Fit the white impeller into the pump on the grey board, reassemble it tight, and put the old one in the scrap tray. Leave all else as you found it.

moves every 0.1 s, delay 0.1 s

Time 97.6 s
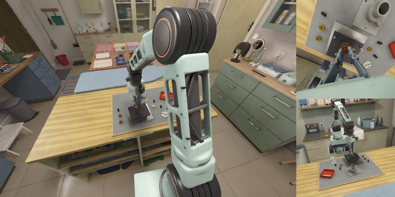C544 R485631371500600500550500586020e518513306

R500502500500500500490
hold
hold
R500503500499500500491
hold
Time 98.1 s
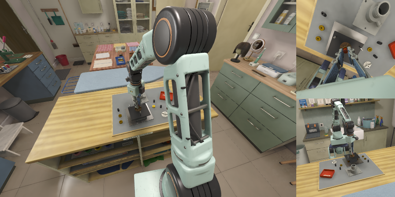C544 R485631371500600500550500586017e518513306

hold
hold
hold
R499502499502500499500
R499502499504500498500
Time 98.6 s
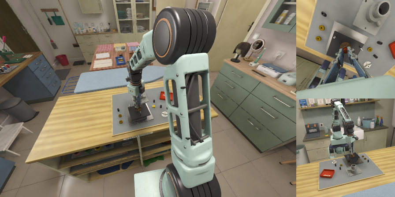C544 R485631371500600500550500586016e518513306

R499502499505500497500
R499502499506500496500
R499502499505500497500
R499502499504500498500
R499502499503500498500
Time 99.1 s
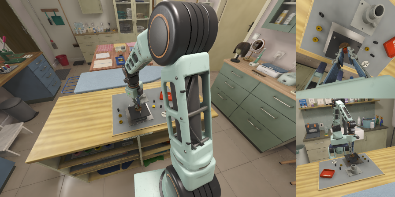C544 R484631371506599510550488586016e516511302

hold
hold
R500499500
R500496500499500500500
R500494500496500502500
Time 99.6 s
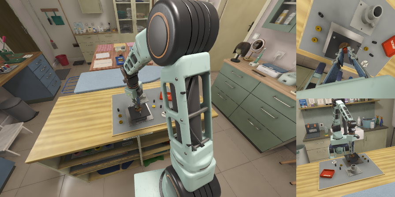C544 R485630371507599512550486586016e516510300

R500492500494500504500
R501494502492500505500
R501495502492500504500
R500497501495500503500
hold
